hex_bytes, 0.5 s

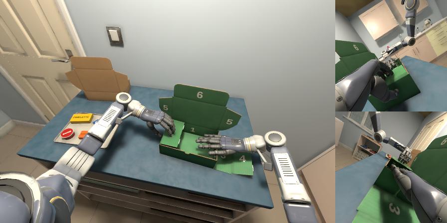R 210 599 316, -47 89 -1, -86 -45 26, 28, tips 55 104 74, 26 141 100, 5 153 102, -17 142 101, -40 122 87. L -11 529 386, 50 81 -29, -78 57 25, 47, tips 15 -17 124, 21 -77 126, 4 -81 126, -12 -77 122, -28 -78 109. Base. Head 12 45. Camera 1465, 0 71 71, 100 0 0

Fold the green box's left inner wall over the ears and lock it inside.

800800800800800800AC38098007FA8008008008008008008008008007F682E7BB7DF8609273EF7A778AA9A8027B57F47FF8467EF80182F7F08017FE7FF801823800800800800800800
